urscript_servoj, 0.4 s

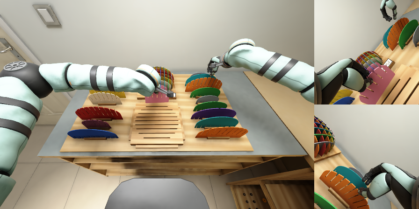R joints 74 66 -61 90 76 -68 67, 640 -279 1006, 12 0 -99, 99 0 12, 16, tips 13 25 104, 18 54 105, 4 54 105. L joints 90 40 -77 111 72 -94 116, 511 1 993, 13 -4 -99, -98 14 -13, 0, tips 15 -37 101, 18 -47 104, 4 -45 101. Torso joints 250. Base. Head 0 45. Camera 136 -1 1370, 62 0 -78, 0 -100 0
servoj([1.2942, 1.1498, -1.0684, 1.5668, 1.3257, -1.1851, 1.1651]) # right
rq_move(203) # right
set_thumb([0.013, 0.025, 0.104]) # right
set_index([0.018, 0.054, 0.105]) # right
set_middle([0.004, 0.054, 0.105]) # right
servoj([1.5781, 0.7011, -1.3478, 1.9335, 1.2563, -1.6408, 2.0302]) # left
rq_move(255) # left
set_thumb([0.015, -0.037, 0.101]) # left
set_index([0.018, -0.047, 0.104]) # left
set_middle([0.004, -0.045, 0.101]) # left
set_torso([0.250])
set_base([0.000, 0.000, 0.0000])
set_head([0.0006, 0.7768])

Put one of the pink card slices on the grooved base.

rq_move(202) # right
set_thumb([0.013, 0.024, 0.104]) # right
servoj([1.5343, 0.6838, -1.3725, 1.9188, 1.1795, -1.5961, 1.9607]) # left
set_thumb([0.016, -0.050, 0.095]) # left
set_index([0.017, -0.038, 0.100]) # left
set_middle([0.004, -0.040, 0.098]) # left
set_base([0.000, 0.000, -0.0003])
set_head([-0.0007, 0.7756])
